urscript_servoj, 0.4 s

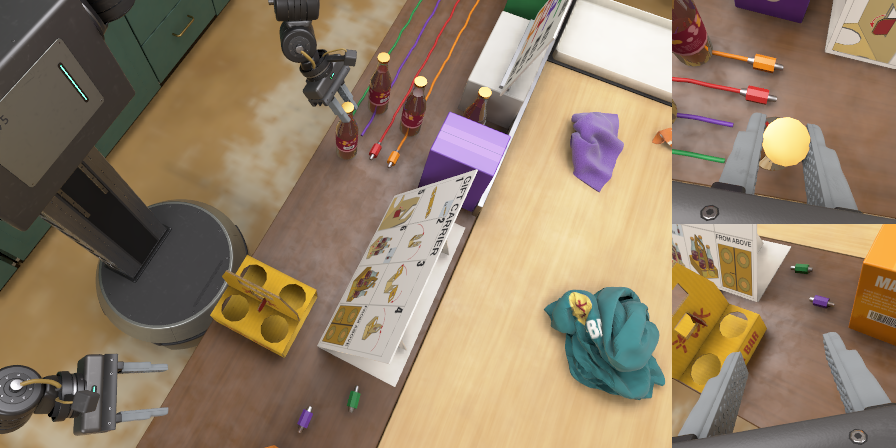R joints 111 73 -116 133 -34 -18 -74, 509 -296 277, 63 43 -64, 57 -82 0, 58. L joints 107 66 -123 125 -51 -31 -41, 519 397 182, 56 0 -83, -1 -100 0, 28. Torso joints 778. Base. Camera 800 -214 1125, -18 34 -92, 89 45 -1
servoj([1.9307, 1.2776, -2.0284, 2.3243, -0.5913, -0.3211, -1.2949]) # right
rq_move(121) # right
servoj([1.8695, 1.1435, -2.1427, 2.1766, -0.8818, -0.5477, -0.7109]) # left
rq_move(191) # left
set_torso([0.778])
set_base([0.000, 0.000, 0.0000])

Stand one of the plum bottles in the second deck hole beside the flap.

servoj([1.9328, 1.2825, -2.0279, 2.3259, -0.5924, -0.3183, -1.2963]) # right
servoj([1.9540, 1.1355, -2.1275, 2.2037, -0.9683, -0.4872, -0.6510]) # left
rq_move(255) # left
